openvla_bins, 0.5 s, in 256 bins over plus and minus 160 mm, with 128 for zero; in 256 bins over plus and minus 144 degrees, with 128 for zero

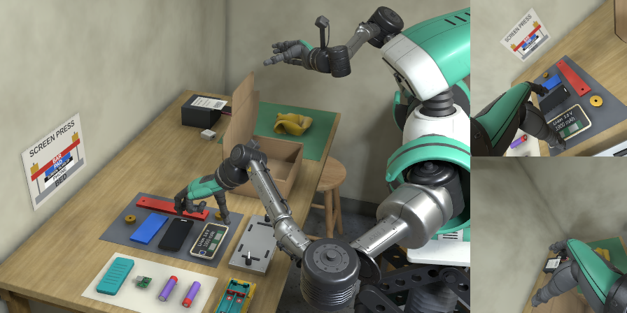R 103 -283 1403, -92 10 37, 27 -52 81, 96, tips 15 -12 123, 21 106 124, 4 106 125, -13 107 122, -28 104 102. L -76 141 1222, -6 85 52, 94 22 -25, 96, tips 15 12 123, 23 -106 124, 6 -106 125, -10 -40 66, -22 -38 60. Base. Camera 826, 2 -86 -51

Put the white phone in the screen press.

128 128 128 128 128 128 255 128 128 128 128 128 128 128 128 128 128 128 128 128 128 128 132 134 129 128 128 127 255 128 125 128 128 133 129 128 131 128 128 128 128 128 128 128 128 128 128
